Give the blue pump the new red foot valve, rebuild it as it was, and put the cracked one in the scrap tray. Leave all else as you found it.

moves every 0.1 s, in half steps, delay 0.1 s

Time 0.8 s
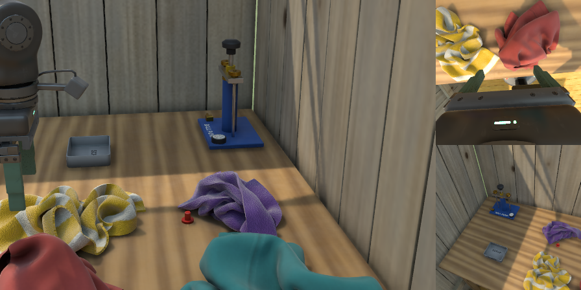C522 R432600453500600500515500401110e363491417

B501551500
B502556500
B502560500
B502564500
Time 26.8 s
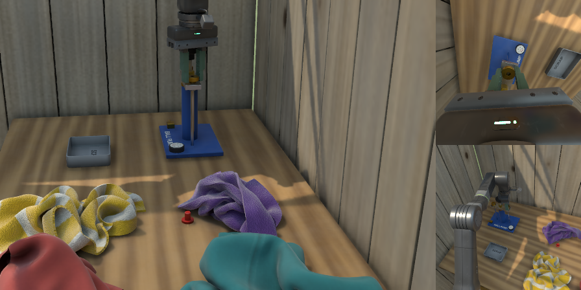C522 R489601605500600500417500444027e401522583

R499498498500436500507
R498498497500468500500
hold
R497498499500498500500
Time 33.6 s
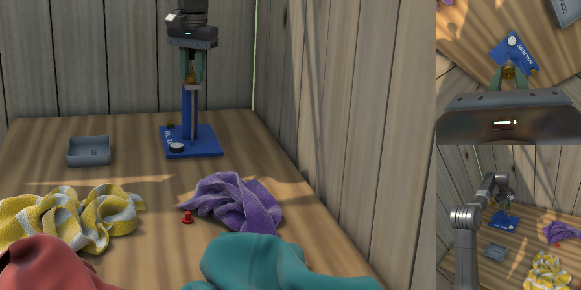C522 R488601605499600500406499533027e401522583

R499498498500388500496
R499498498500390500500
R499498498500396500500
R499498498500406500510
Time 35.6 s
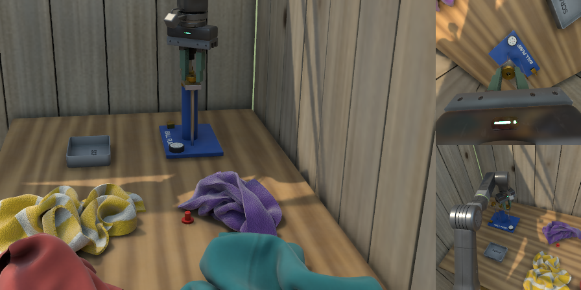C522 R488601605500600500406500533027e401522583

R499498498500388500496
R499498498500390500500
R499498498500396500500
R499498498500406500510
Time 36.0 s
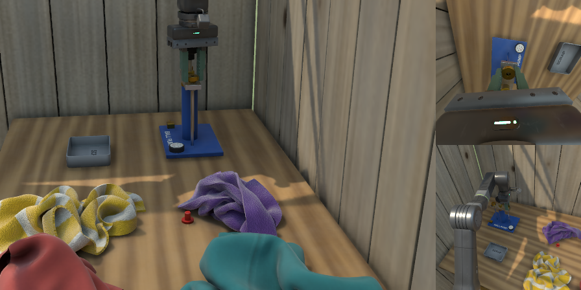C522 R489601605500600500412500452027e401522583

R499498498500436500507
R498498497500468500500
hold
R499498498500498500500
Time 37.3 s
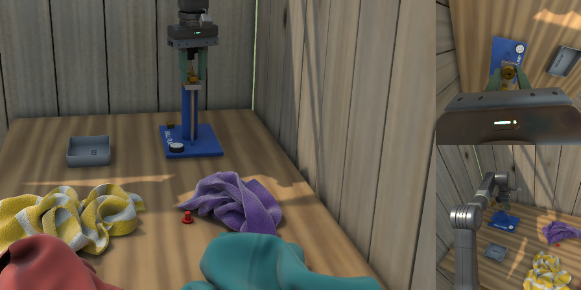C522 R489601605499600500406499465034e401522583

R497498499502610499500
R497498499499604498500
R499498498499594498490
R499500498500562500500
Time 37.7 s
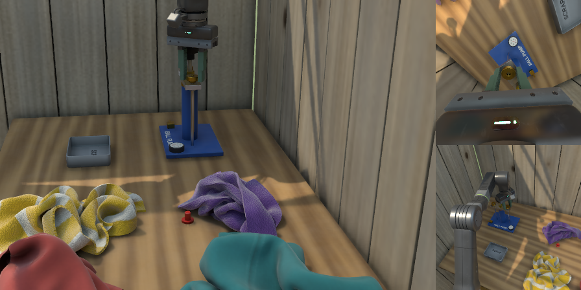C522 R488601605500600499410500543034e401522583

hold
R499498498500466500500
R497498499500416500500
R499498498502394499500
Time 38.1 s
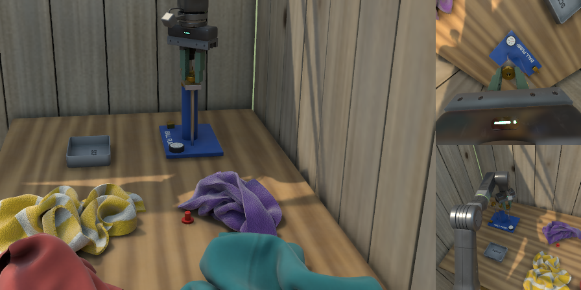C522 R488601605499600500409500542027e401522583

R499498498502390499500
R499498498500388500496
R499498498500390500500
R499498498500396500500
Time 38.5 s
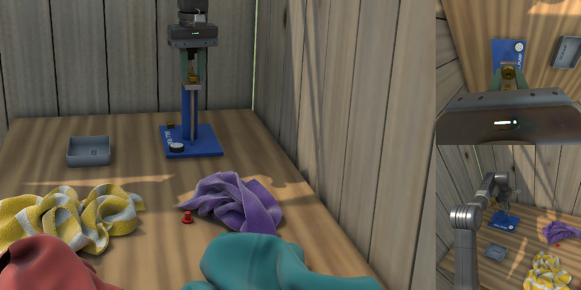C522 R489601605500600500408500461027e401522583

R499498498500406500510
R497498499500436500507
R496498498500476500500
R496498498500534500500
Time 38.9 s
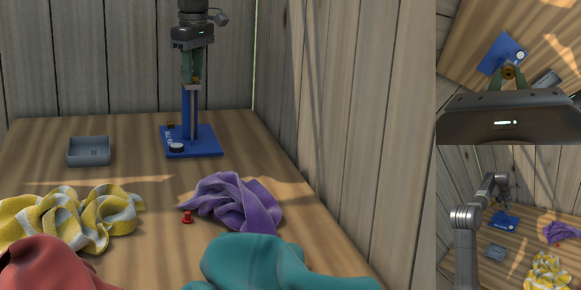C522 R489601605500600500443500417031e401522583

R499498498500586500500
R499498498500608500500
R499498498500610500500
R499498498500610500500
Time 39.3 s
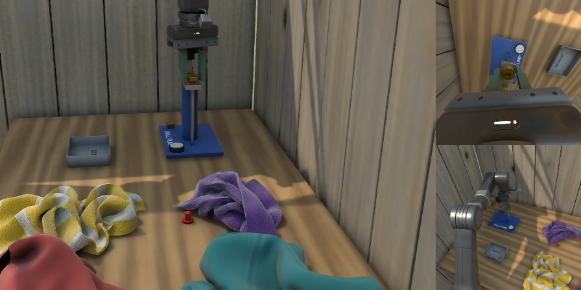C522 R489601604499600500406499466034e401522583

R499498498500610500500
R497498499499604498500
R497498499499592498490
R497498499500562500500
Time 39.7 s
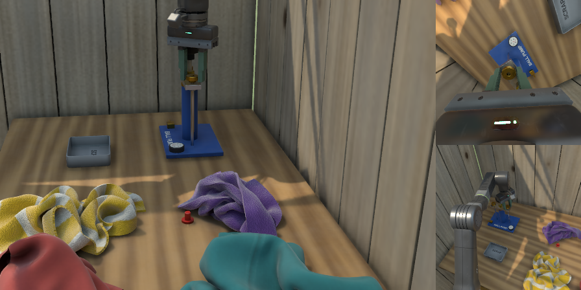C522 R489601605500600500410500543034e401522583

hold
R499498498502466499500
R499498498502416499500
R499498498500394500500
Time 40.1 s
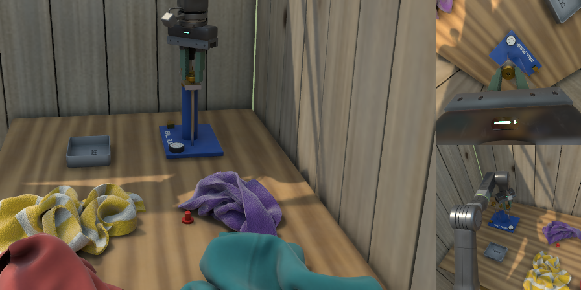C522 R488601605500600500409500542027e401522583

R499498498500390500496
R499498498500390500500
R499498498500390500500
R499498498500394500500
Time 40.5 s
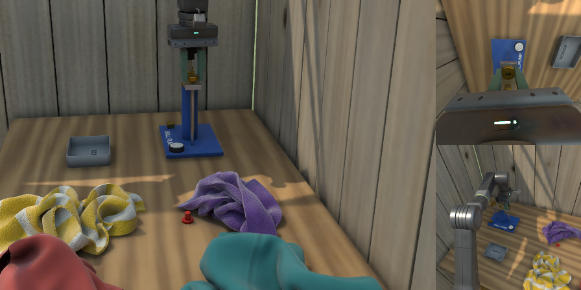C522 R489601605500600500408500462027e401522583

R499498498500406500510
R498498497500438500507
R498498497500468500500
hold
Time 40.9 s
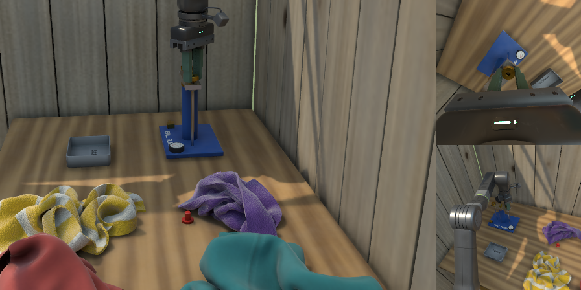C522 R489601605500600500444500417027e400522583

hold
R497498499500500500500
hold
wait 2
R499498498500546500500
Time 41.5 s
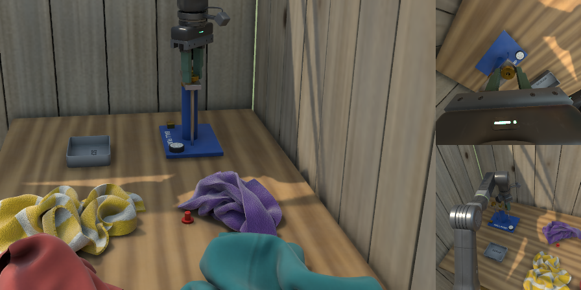C522 R488601605500600500446500416034e400522583

R499498498500592500500
R499500498500610500500
R499498498500610500500
R499498498500610500500
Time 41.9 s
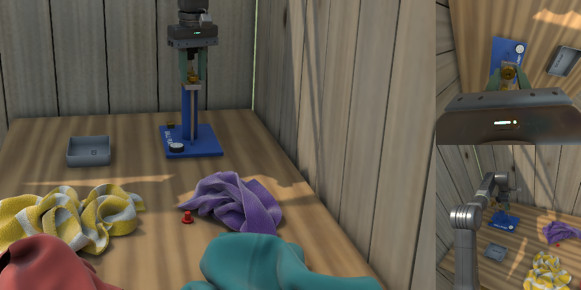C522 R489601605499600500403499475034e401522583

R497498499499610498500
R497498499499604498500
R497498499502594499490
R499498498502564499500
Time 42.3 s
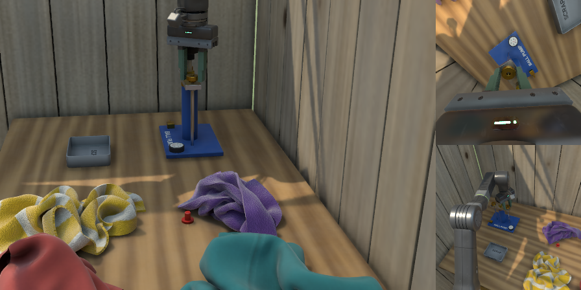C522 R489601605500600500410500543034e401522583

R498498497500524500500
R499498498500464500500
R499498498500414500500
R499498498500394500496
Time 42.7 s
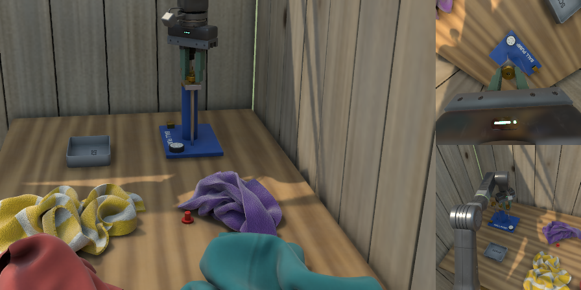C522 R488601605499600500409500542027e401522583

R499498498500390500500
R499498498500390500500
R499498498500390500500
R499498498500396500500
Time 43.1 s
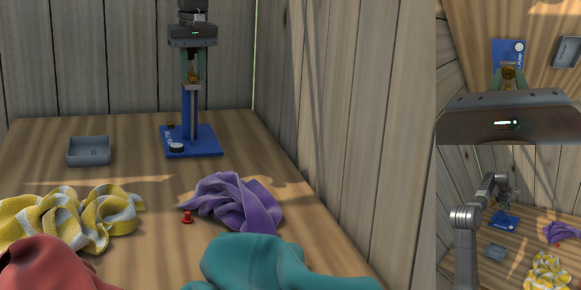C522 R489601605500600500408500462027e401522583

R499498498500406500510
R499498498500436500507
R498498497500476500500
R498498497500534500500
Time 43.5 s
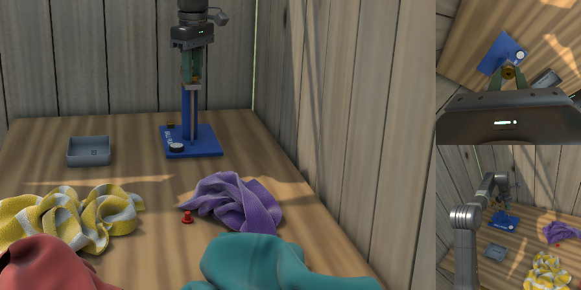C522 R489601605500600500443500418027e401522583

R498498497500586500500
R499498498500608500500
R497498499500610500500
R497498499500610500500
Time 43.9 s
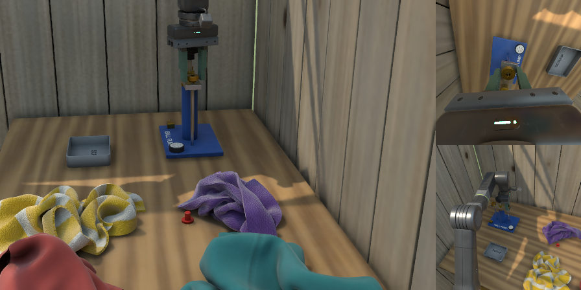C522 R489600604500600500406499466034e401522583

R497498499500610500500
R499498498500604500500
R499498498499592498490
R499498498499562498500
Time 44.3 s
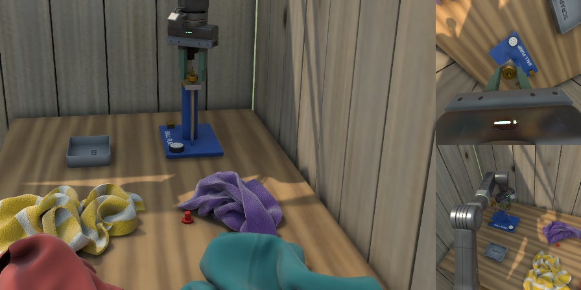C522 R489600604499600500410499543034e401522583

R497498499502524499500
R497498499502466499500
R499498498500416500500
R499498498500394500500
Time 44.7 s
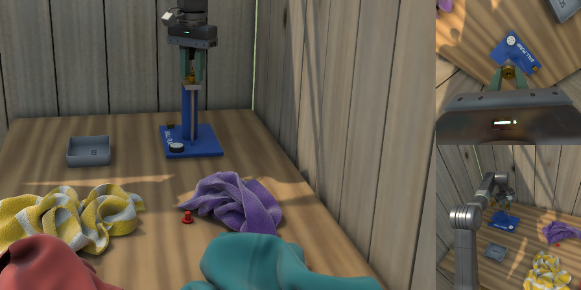C522 R488600605500600500409500542027e400522583

R499498498500390500500
R499498498500390500496
R499500498500390500500
R499500498500394500500
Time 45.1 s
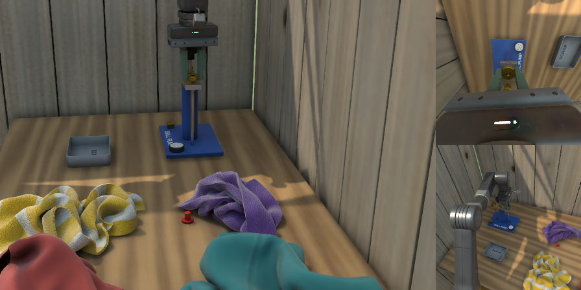C522 R489600605500600500408500462027e401522583

R499500498500406500510
R498500497500438500507
R498498497500468500500
hold
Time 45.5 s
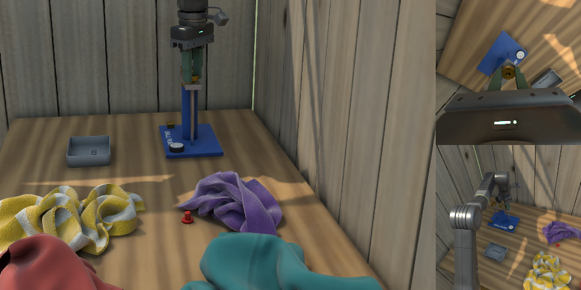C522 R489600605500600500444500417027e400522583

hold
R499498498500500500500
hold
hold
hold
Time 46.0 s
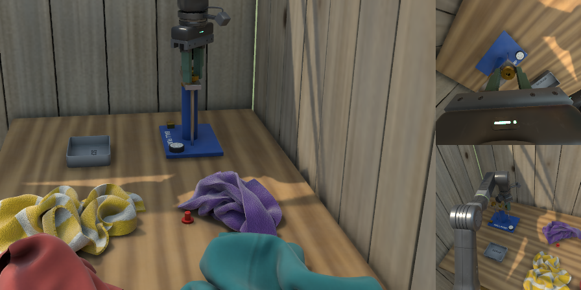C522 R489600604500600500446500416034e401522583

R497498499500546500500
R497498499500592500500
R499498498500610500500
R499498498500610500500
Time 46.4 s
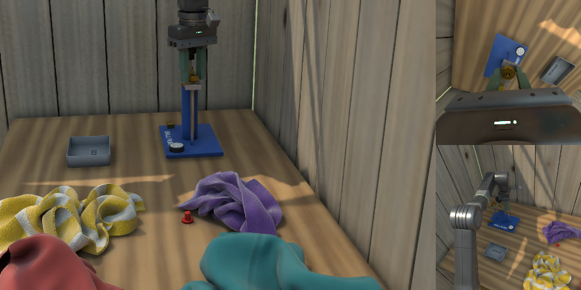C522 R489600605500600500415499447034e401522583

R499498498500610500500
R497498499500610500500
R496498498499604498500
R496498498499594498490
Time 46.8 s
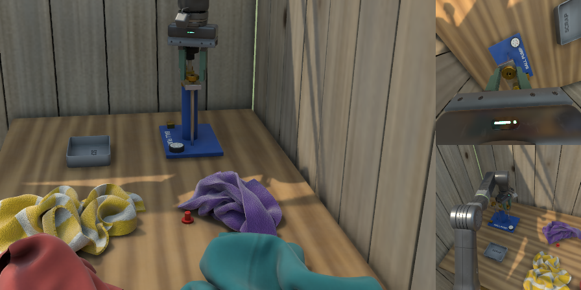C522 R489600605499600500404499526034e401522583

R499498498502564499500
R500500500502524499500
R499500498500464500500
R499498498500414500500
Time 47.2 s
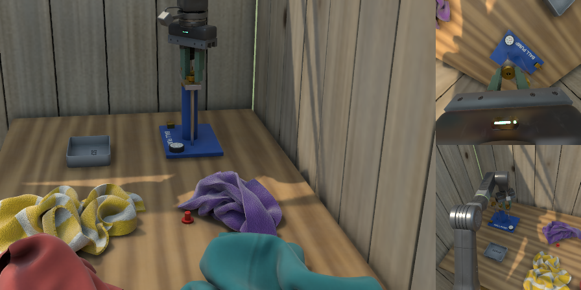C522 R488600605500600500413500550027e401522583

R499498498500394500496
R499500498500390500500
R499500498500390500500
R499500498500390500500
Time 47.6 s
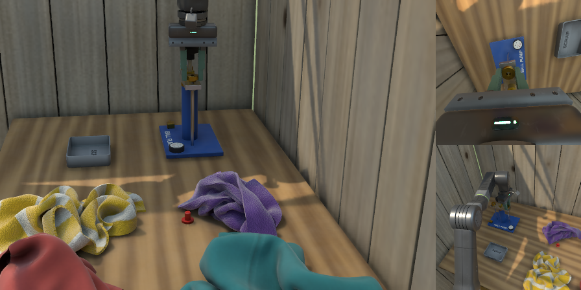C522 R489600605500600500402500481027e401522583

R499500498500396500500
R499500498500406500510
R499500498500436500507
R499498498500476500500
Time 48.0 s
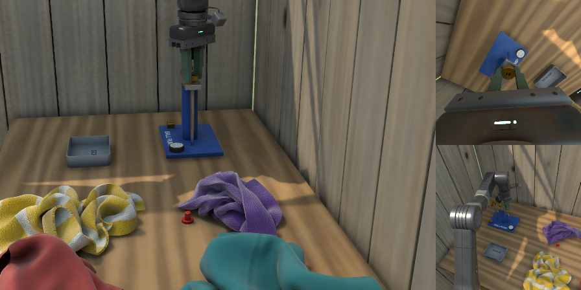C522 R489600605500600500439500421027e401522583

R499498498500534500500
R496498498500584500500
R496498498500608500500
R499498498500612500500
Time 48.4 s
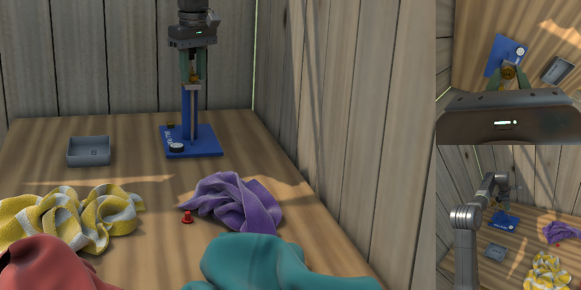C522 R488600604500600500415499447034e401522583

R499498498500610500500
R497498499500608500500
R497498499499604498500
R499498498499594498490
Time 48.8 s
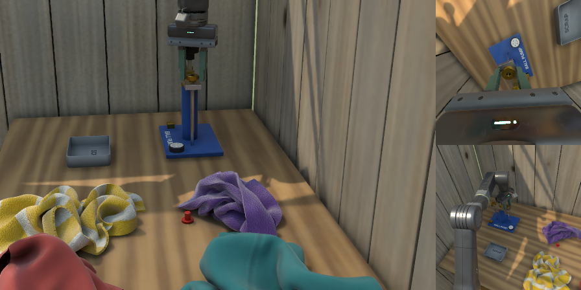C522 R489600605499600500403499526034e401522583

R499498498500564500500
R499498498502524499500
R497498499502464499500
R497498499500416500500
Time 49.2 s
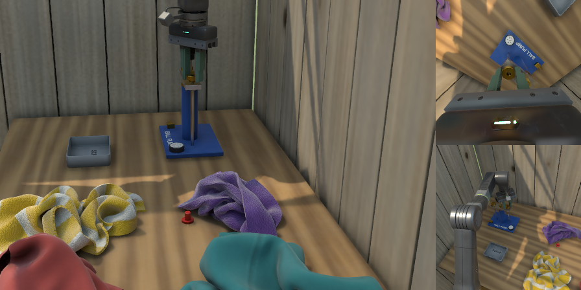C522 R489600605500600500413500550027e400522583

R499498498500394500500
R499498498500390500500
R498498497500390500496
R498498497500390500500
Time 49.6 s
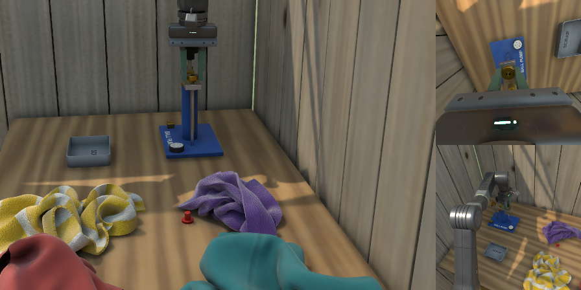C522 R489600605500600500402500482027e401522583

R498498497500394500500
R499498498500406500510
R499498498500438500507
R499498498500468500500
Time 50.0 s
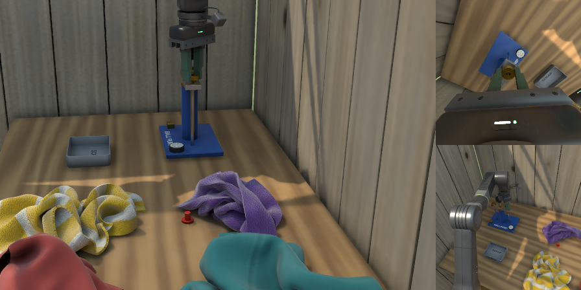C522 R489600605500600500439500421027e400522583

R499498498500488500500
hold
hold
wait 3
R498498497500546500500
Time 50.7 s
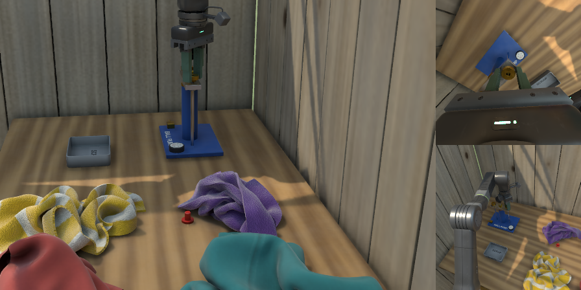C522 R489600605500600500446500416034e401522583

R498498497500592500500
R499498498500608500500
R497498499500610500500
R497498499500612500500
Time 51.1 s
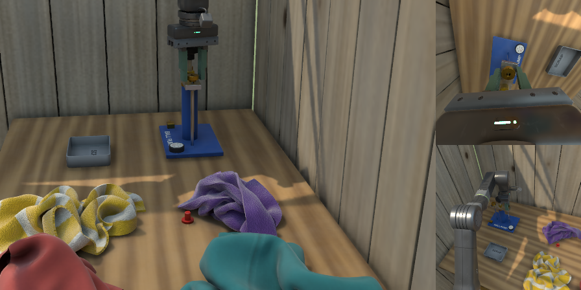C522 R489600605499600500406499465034e401522583

R499498498499610498500
R499498498499604498500
R497498499502592499490
R497498499502562499500
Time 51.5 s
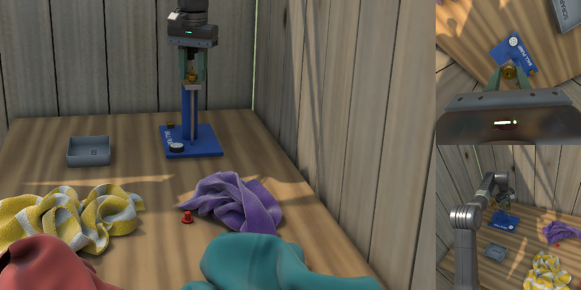C522 R489600605500600500410500543034e401522583

hold
R499498498500466500500
R499498498500416500500
R499498498500394500500
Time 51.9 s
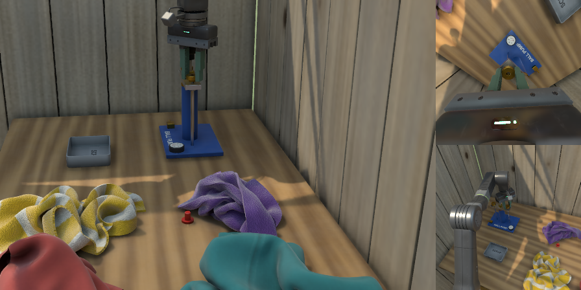C522 R488600605500600500409500542027e400522583

R499498498500390500496
R499498498500390500500
R499498498500390500500
R499498498500394500500
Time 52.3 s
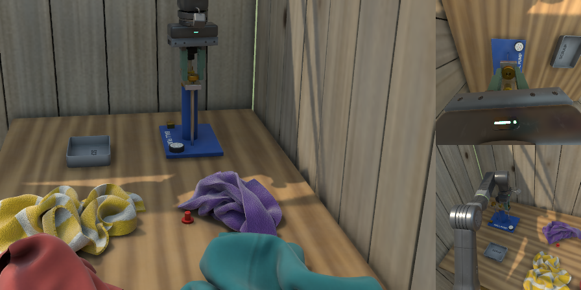C522 R489600605500600500408500462027e401522583

R499498498500406500510
R499498498500438500507
hold
R498498497500534500500
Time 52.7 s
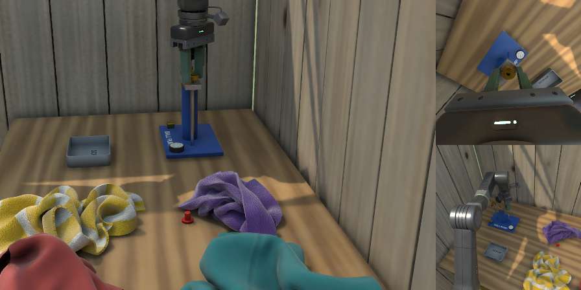C522 R489600605500600500443500418037e401522583

R496498498500584500500
R497498499500606500500
R497498499500610500500
R499500498500612500500
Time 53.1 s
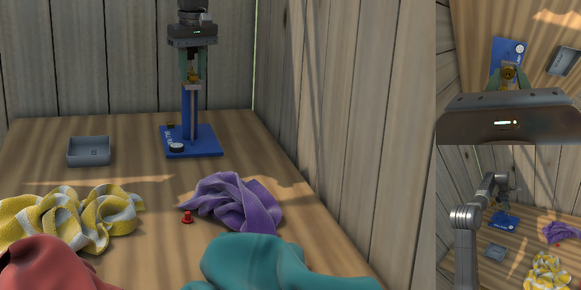C522 R489600605500600500406500465034e401522583

R499498498500610500500
R499498498500604500500
R497498499499594498490
R497498499499564498500
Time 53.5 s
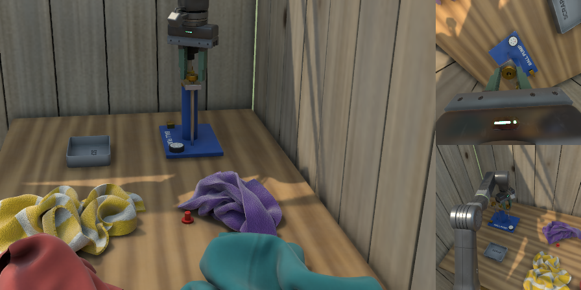C522 R489600605499600500410499543034e401522583

R497498499500524500500
R499498498500464500500
R499500498500414500500
R499500498500394500500
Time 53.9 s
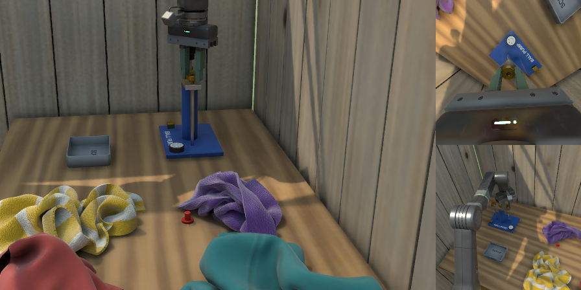C522 R488600605500600499409500542027e401522583

R499500498500390500496
R499500498500390500500
R498500497500390500500
R498500497500396500500
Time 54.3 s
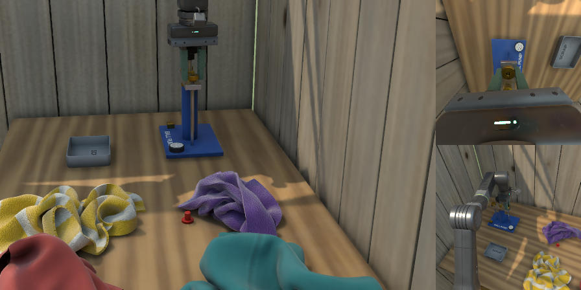C522 R489600605500600500408500462027e400522583

R499500498500406500500
R499500498500436500500
R499498498500468500500
R499496498
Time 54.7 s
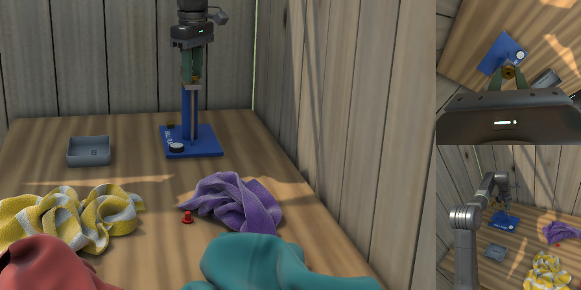C522 R489600605500600500444500417027e400522583

R499494498500498500500
R499492498
hold
hold
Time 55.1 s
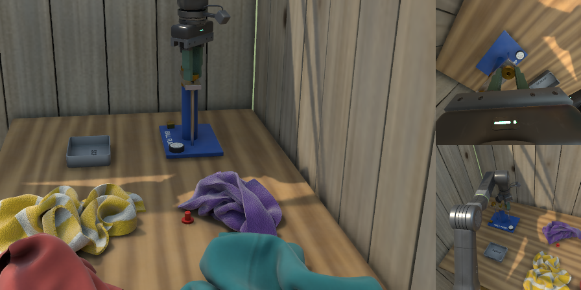C522 R489599605500600500446500416027e400522583

hold
R498486497
R498474494
R499472477504504495500
R499482457506508491500
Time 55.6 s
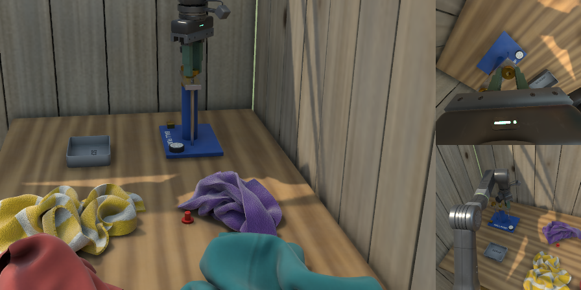C522 R489596603502600501445501416027e399520582

R496504437506510491500
R491534431504508495500
R484568431501506497500
R478592437498504501500
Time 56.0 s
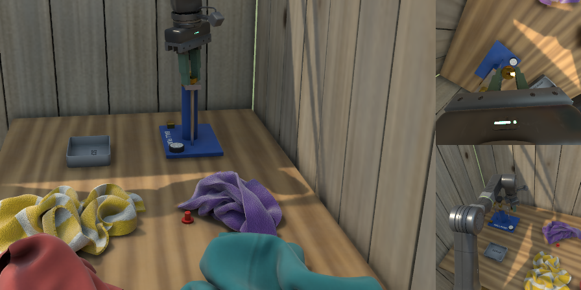C522 R488600590506600504441506420027e396516576

R473604446498502504500
R472610452498500504500
R472610459496496505500
R476606465496496505500
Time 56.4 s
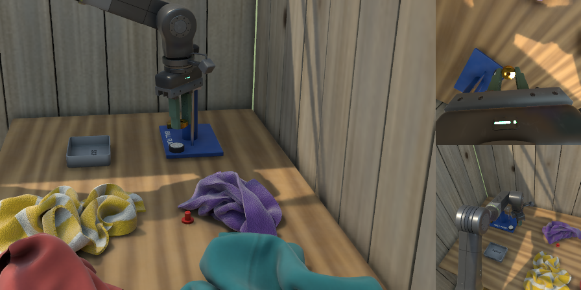C522 R482624579503600502440504420027e400517572

R481592476496498505500
R489572488498498504500
R494546495
R496526498500500500515
